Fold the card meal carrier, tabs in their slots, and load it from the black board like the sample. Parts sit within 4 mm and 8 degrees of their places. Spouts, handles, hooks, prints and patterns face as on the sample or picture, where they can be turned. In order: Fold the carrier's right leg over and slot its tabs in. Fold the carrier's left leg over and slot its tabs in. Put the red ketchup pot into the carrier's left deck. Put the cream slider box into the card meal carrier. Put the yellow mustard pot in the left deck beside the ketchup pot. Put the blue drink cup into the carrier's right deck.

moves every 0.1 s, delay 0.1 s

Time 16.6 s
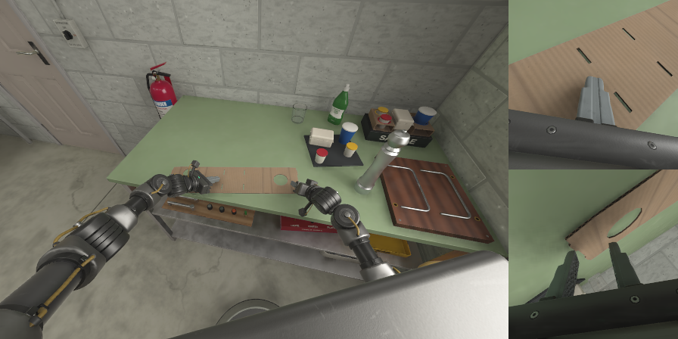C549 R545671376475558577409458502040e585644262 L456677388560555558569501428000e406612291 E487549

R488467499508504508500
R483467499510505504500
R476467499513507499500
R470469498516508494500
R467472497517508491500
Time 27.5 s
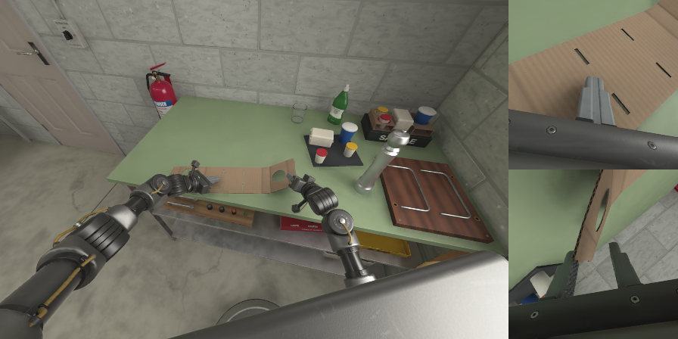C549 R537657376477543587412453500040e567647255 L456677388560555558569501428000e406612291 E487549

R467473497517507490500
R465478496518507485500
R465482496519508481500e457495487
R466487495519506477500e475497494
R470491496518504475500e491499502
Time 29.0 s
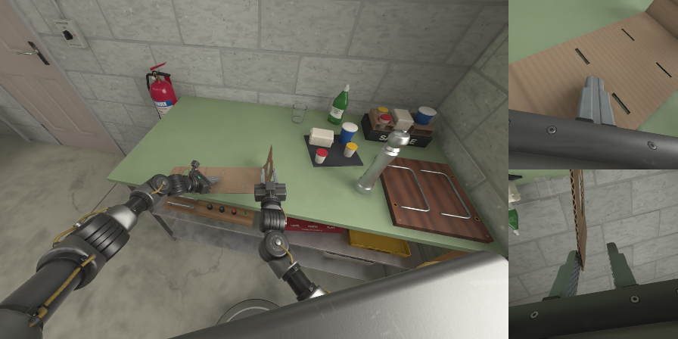C549 R513643372500500600400505500021e546647251 L456677388560555558569501428000e406612291 E487549

hold
hold
hold
hold
R498503502500500495500
R496503502500500489507
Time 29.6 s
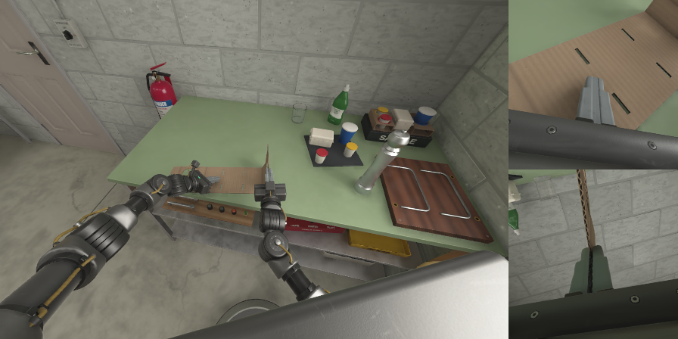C549 R513643372501500600400505501002e545647251 L456677388560555558569501428000e406612292 E487549

R494504502501499480500
R493504501502499473500
R492505501504498468500
R492505500504497465500
R492505500504496465500
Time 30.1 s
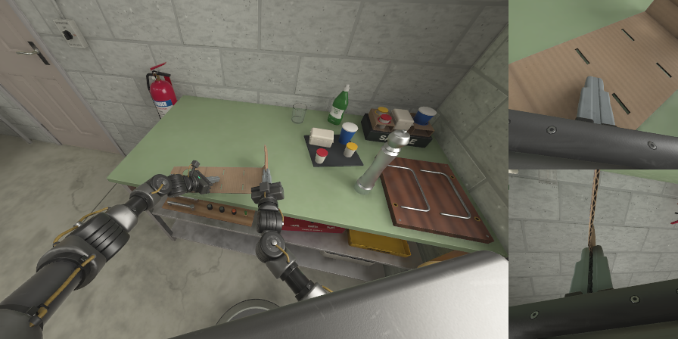C549 R510644372500497600411546501003e548647254 L456677388560555558569501428000e407612291 E487549

R492505500504495465500
R491506501504492466500
R491507501504490466500
R491508501504488467500
R491508501504488468507
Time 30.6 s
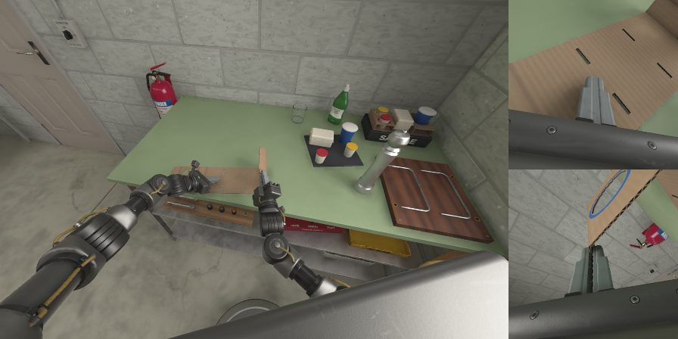C549 R506646372486494599453588499003e561647260 L456677388560555558569501428000e406612291 E487549

R491509501503489468500
R490510501502490468500
R488511501500491467500
R486513501499494467500
R484514501499496466500
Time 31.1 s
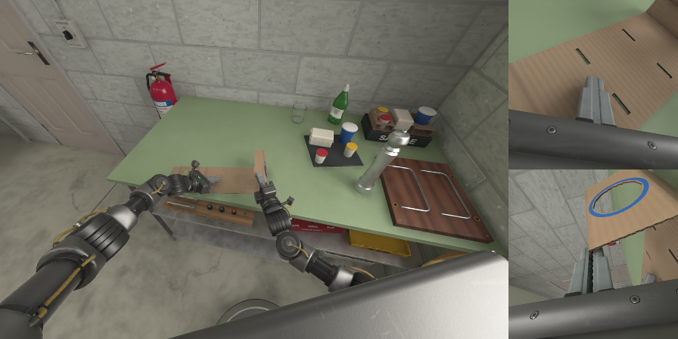C549 R501650372469504595509600499003e571645268 L456677388560555558569501428000e406612291 E487549

R484514502498497465500
R483516501498497465500
R483517502498498465500
R483520502499499466500
R483522501499500466500
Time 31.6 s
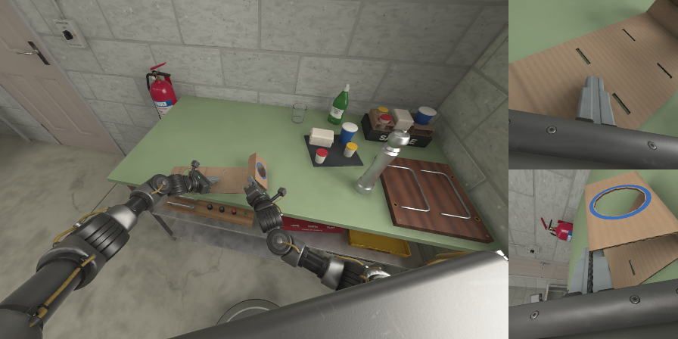C549 R493658372474524593565576499003e562645274 L456677388560555558569501428000e406612291 E487549

R484524501499500465500
R486524501498500465500
R489524502498500466500
R492523501498500469500
R494518501499500476500
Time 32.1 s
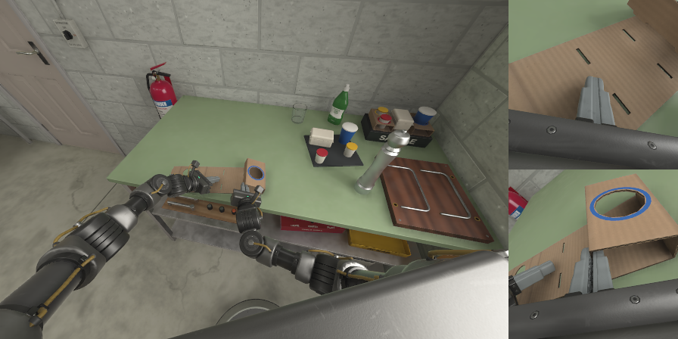C549 R487670372493536593597525498003e544642279 L456677388560555558569501428000e406612291 E487549

R496512501499500484500
R498506501499500492500
hold
hold
hold
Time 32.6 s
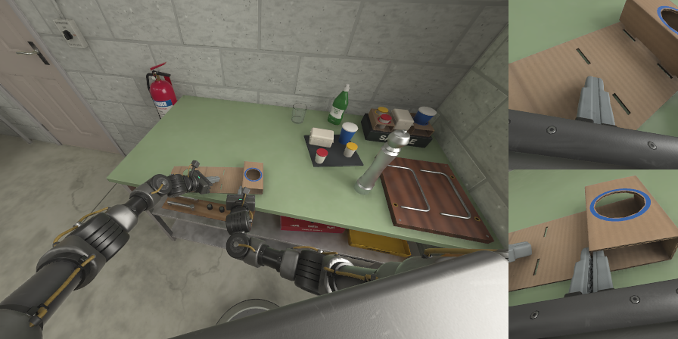C549 R485673372500537593600505498003e539640280 L456677388560555558569501428000e406612291 E487549

R499503501499500497500
R498505501499500495500
R498506501
R499505501
R501504501
R503503501
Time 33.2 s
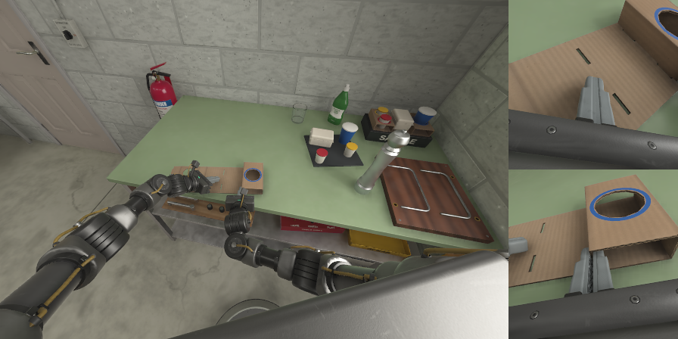C549 R485675372502537593600500498003e538640280 L456677388560555558569501428000e407612291 E487549

R502503501
R501505501
R500506501
R499506501499500500500
hold
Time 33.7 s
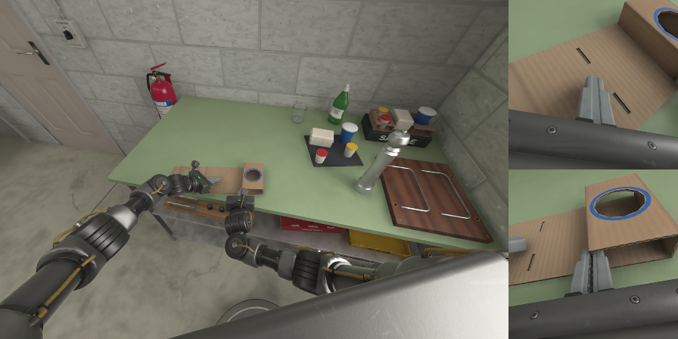C549 R485676372502537593600500498003e537640280 L456677388560555558569501428000e407612292 E487549

hold
hold
R499502502500500500500 L499502502500500500500
hold
hold
hold
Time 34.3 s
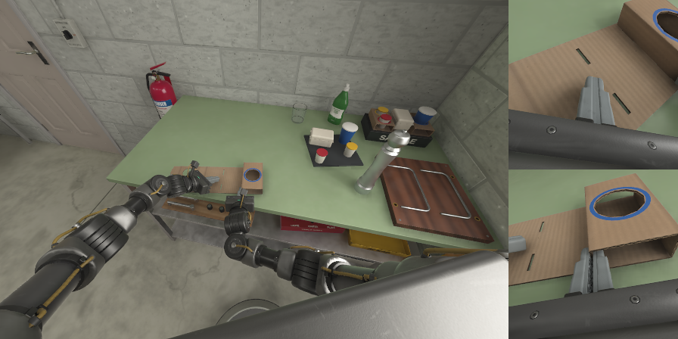C550 R485675372502537593600500498003e537640280 L456677387560554559569501428000e406612290 E487549

hold
hold
hold
R500501501500500500500 L500501501500500500500
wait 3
R500500500 L500500500
hold
hold
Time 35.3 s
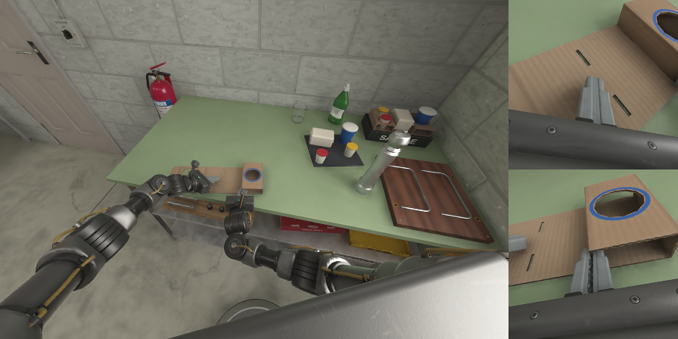C550 R485676371502537593600500498003e537640279 L456677387560554559569501428000e406612290 E487549

hold
hold
R500501500500500500513 L500500500500500500540
R500503500499500500500
R501505500499500501500e503500504
hold
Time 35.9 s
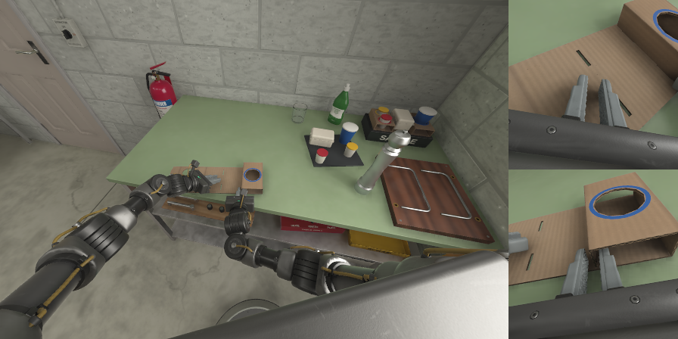C550 R485677371502537593600500498016e538640280 L456677387560554559569501428031e406612290 E487549

hold
hold
L500500499498500501500
L499500497496499501500
R500499498e503499503 L496495497494495497500
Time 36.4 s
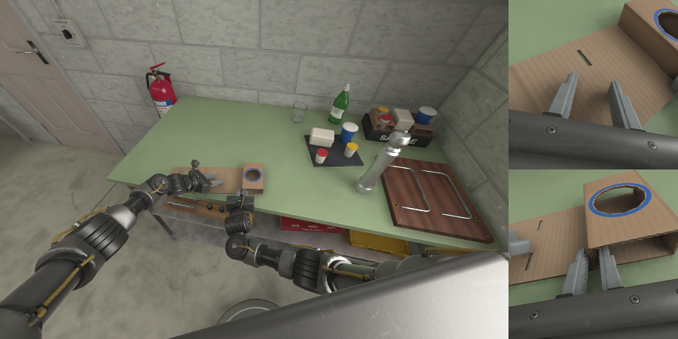C550 R485677372502537593600500498016e538640280 L456677387559557557570499428040e406611291 E487549

R500498495 L490486498490487491500
R499497490 L484481500484479484500
R499496484500499500500 L478483500479471478500
R498492481500495500500 L473489500475466474500
R497486482500488500500 L471492500474464472500
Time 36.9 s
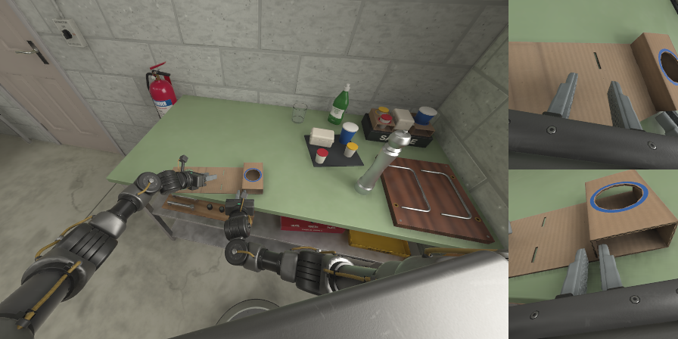C550 R485675366499537593600500501016e542641279 L447670387552558562585458468040e400616284 E487549

R495479488499480500500e551503513 L472493500475465472500
R496472497498472499500e571493533 L472495498476464472500
R498473506496470498500e576481546 L474496499479466473500
R502481513493474497500e568470550 L478497499483470477500
R505489518491478495500e555464549 L481498499486475481500
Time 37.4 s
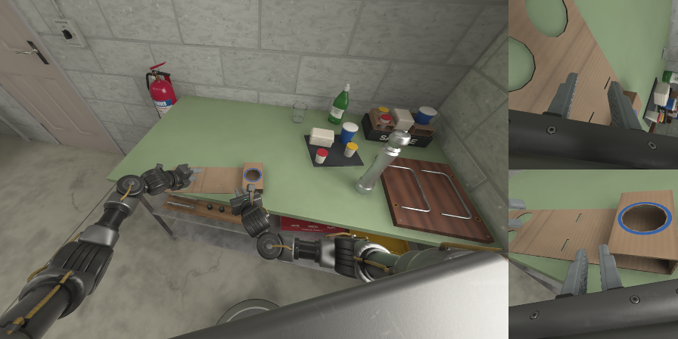C550 R483663365462543582591500542016e573636294 L433667386541562567553424537040e399621277 E487549

R507493520491481494500e543464541 L481499498487476481500
R508496519491483495500 L477500498486471476500
R507497516491486496500 L473500496484465472500
R505499509494492497500 L472501495484462470500e515514489
L471502495485461469500e518514490
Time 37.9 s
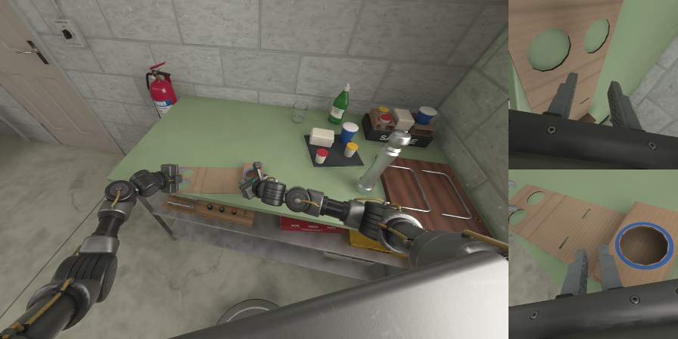C550 R486661373447557563577500564016e587622308 L421667384531564570488429570040e403627272 E487549

L471504495487460468500e519513491
L470505495488460468500e519512492
L471507494489460468500e521511494
L471506493490460468500e523510496
L473506493492462469500
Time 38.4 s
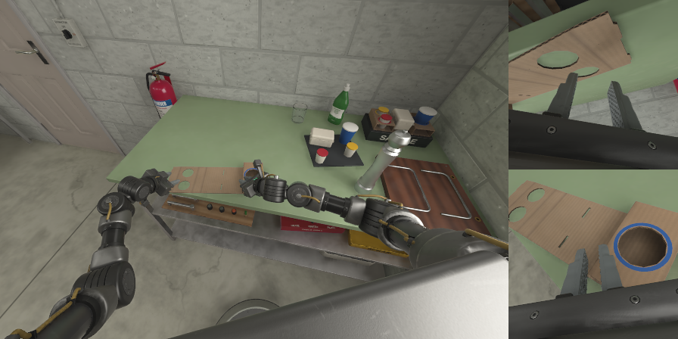C550 R486661373447557563577500564016e587622309 L405670381517566573414474543040e414632269 E487549

L475506493494465471500
L481505495496473478500
R500500500 L487503497498482486500
L494501499499491494500
hold
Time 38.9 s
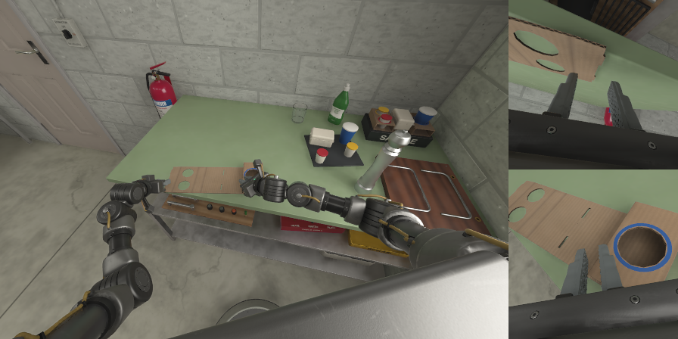C550 R486661373447557563577500564016e587622309 L397672379509566574400509504040e421634268 E487549

hold
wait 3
R500499498
R500498497
hold
hold
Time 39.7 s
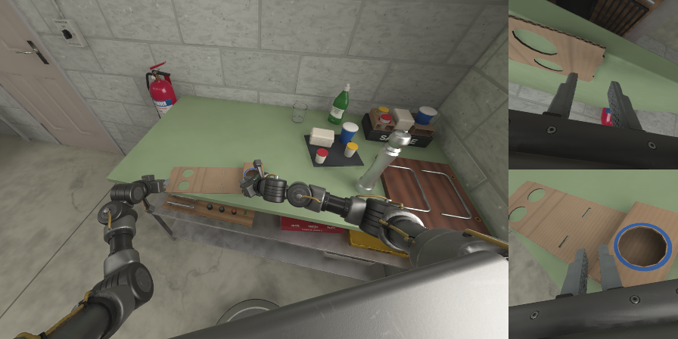C550 R486660372447557563577500564016e587622309 L397672379508567574400509503040e421634268 E487549

hold
R501507500500499500484 L501506500
R502514501 L503511500500499500500
R502520501 L505515499
R501521501500499500500 L507515500
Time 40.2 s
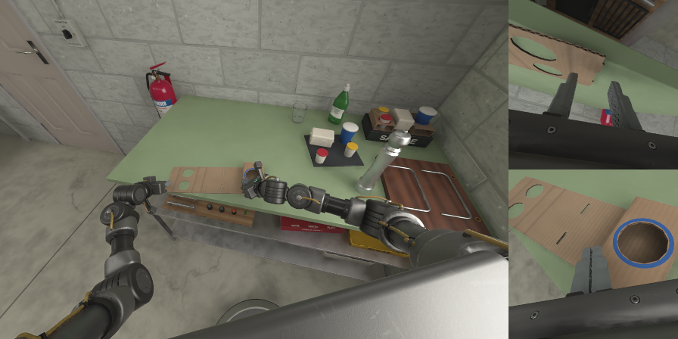C550 R487665373447557562576500565000e587623308 L398675379508567574400509503040e421634268 E487549

R501518500 L508511499
R501513500 L509505500
L509503500
L508503501499500499500
R502513500 L505503502
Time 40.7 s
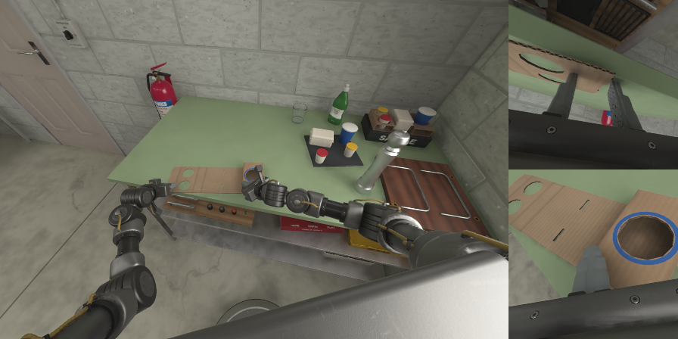C549 R487668374445555563576500566000e586624308 L401678380507566575400508502041e423635268 E487549

hold
hold
L505502502
L505501502
L505499502
L505497502
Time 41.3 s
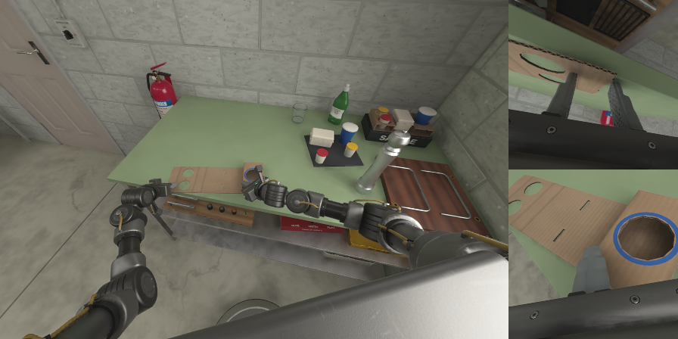C549 R487668374445555563576500566000e587624307 L402678379507566574400508502041e424636267 E487549

L504493502
L505490502
L506483502
L508476502
L511471502
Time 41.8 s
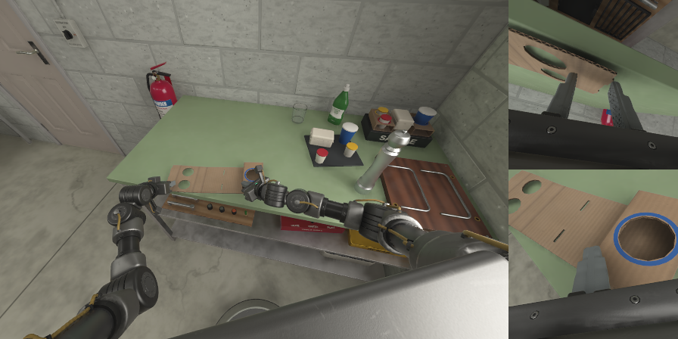C549 R487668374445555563576500566000e587624307 L402672379507567574400508502041e425636268 E487549

L514470502
L516472502
L516476503e515498505
L507491503500501498500
L497507503500500497500
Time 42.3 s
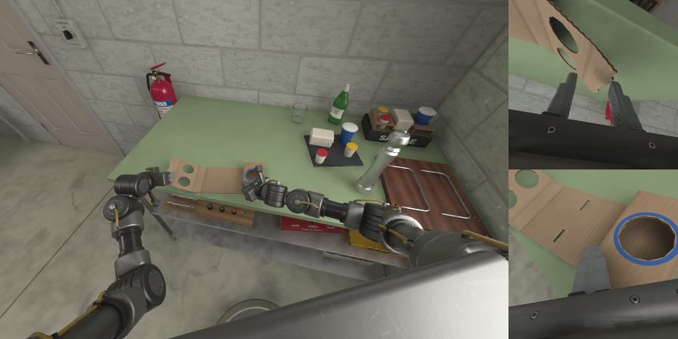C549 R487668374445555563576500566000e587624308 L407657379507566574400508502041e430635270 E487549

L490522503499500495500
L488529503499501493500
L487530502499501491500
L488527502500500490500
L489522502500500488500
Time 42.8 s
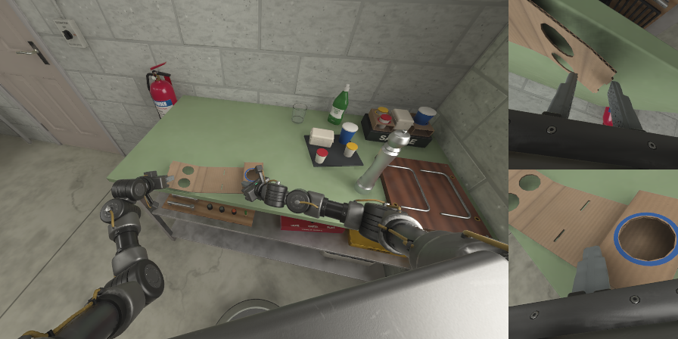C549 R487668374445555563576500566000e587624307 L402668380515566574402519502040e425633272 E487549

L490518502499500487500
L491513502499500488500
L495510501499500492500
L499506501500500496500
L500502502500500498500
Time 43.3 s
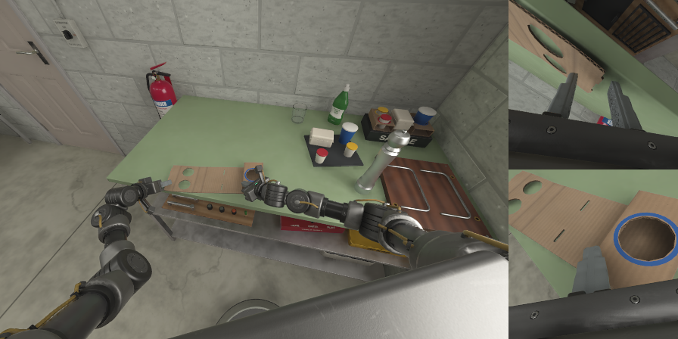C549 R487668374445555563576500565000e587624307 L398675379526562574407537502040e418629276 E487549

hold
hold
hold
hold
L500502502
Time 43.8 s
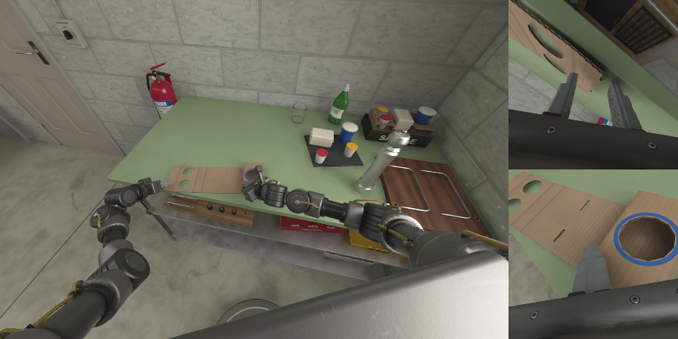C549 R487668374445555563576500566000e586624307 L398675380527562574407538502040e417629276 E487549

L500503503
hold
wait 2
Le494500497
L500502503e486501494
Le480501491
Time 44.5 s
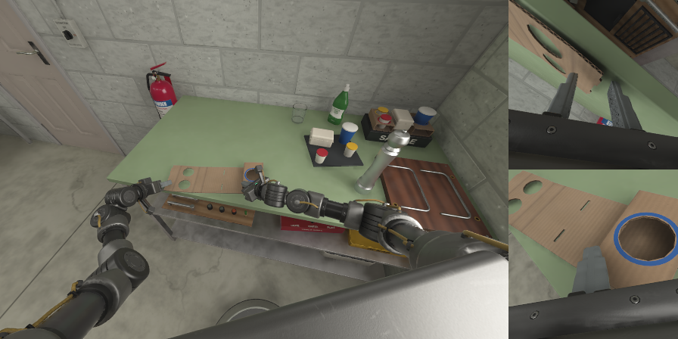C549 R487668374445555563576500566000e586624307 L398676380527562574407538502040e415629275 E487549

Le479500491
Le479498491
Le479497492
Le479496493
Le479496493
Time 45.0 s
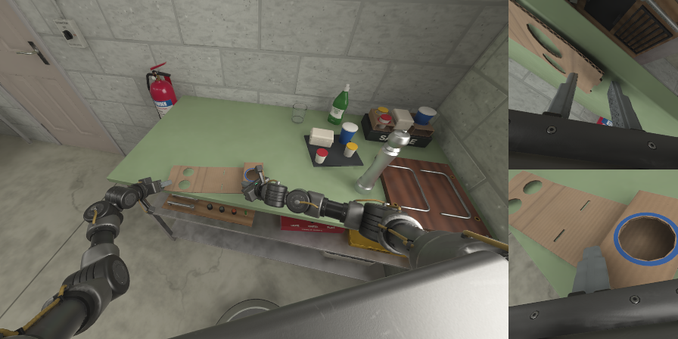C549 R487668374445555563576500566000e586624308 L398676380527562574407538502040e404628271 E487549

L501502501e484496495
L503502501e493499496
L507501502
L511498502500500499500
L512491501502499497500
